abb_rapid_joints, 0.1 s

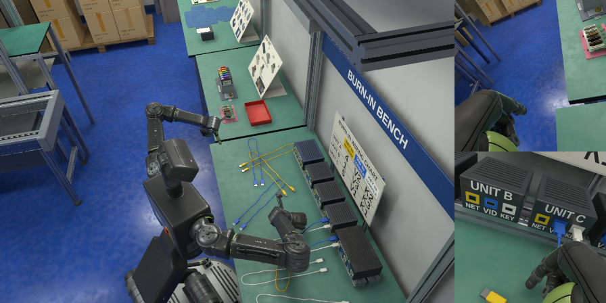R joints 99 54 -124 121 -147 61 -50, 489 -213 55, 18 30 -94, 85 -53 -1, 16, tips 15 25 124, 15 68 125, 6 44 74, -10 40 66, -22 40 59. L joints 132 62 -132 118 -107 101 -40, 428 401 202, 17 1 -99, 0 -100 -1, 72, tips 15 12 123, 15 -106 124, 6 -43 75, -10 -40 66, -21 -39 59. Torso joints 388. Base. Camera -217 -885 1498, 35 62 -70, 83 -55 -8
T_ROB_R: MoveAbsJ [98.6,53.6,-124.1,121.1,-146.6,61.4,-50.3], vmax, fine, tool0;
T_ROB_R: g_MoveTo 16.2;
T_ROB_R: Set_thumb [14.8,24.8,123.9];
T_ROB_R: Set_index [15.2,68.4,125.2];
T_ROB_R: Set_middle [6.4,43.7,73.8];
T_ROB_R: Set_ring [-10.3,40.4,65.7];
T_ROB_R: Set_little [-21.6,39.5,59.1];
T_ROB_L: MoveAbsJ [131.8,62.3,-131.8,117.7,-106.8,101.3,-39.5], vmax, fine, tool0;
T_ROB_L: g_MoveTo 71.8;
T_ROB_L: Set_thumb [15.2,12.3,123.0];
T_ROB_L: Set_index [15.5,-105.5,123.8];
T_ROB_L: Set_middle [5.7,-43.5,74.7];
T_ROB_L: Set_ring [-10.0,-40.2,66.2];
T_ROB_L: Set_little [-21.0,-38.7,59.2];
Set_torso [388.2];
Set_base [0.0,0.0,0.0];

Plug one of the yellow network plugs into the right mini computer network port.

T_ROB_R: MoveAbsJ [98.2,51.7,-123.8,120.3,-146.0,63.3,-49.4], vmax, fine, tool0;
T_ROB_R: g_MoveTo 16.6;
T_ROB_R: Set_thumb [14.8,23.8,123.9];
T_ROB_R: Set_index [15.2,69.4,125.2];
T_ROB_R: Set_middle [6.4,44.2,73.6];
T_ROB_R: Set_ring [-10.4,40.6,65.7];
T_ROB_R: Set_little [-21.4,39.5,59.1];
T_ROB_L: MoveAbsJ [131.8,62.3,-131.8,117.7,-106.8,101.2,-39.6], vmax, fine, tool0;
T_ROB_L: g_MoveTo 71.9;
T_ROB_L: Set_thumb [15.0,12.0,123.1];
T_ROB_L: Set_index [15.4,-105.6,124.0];
T_ROB_L: Set_middle [5.7,-43.5,74.6];
T_ROB_L: Set_ring [-10.1,-40.4,65.9];
T_ROB_L: Set_little [-20.7,-38.7,59.2];
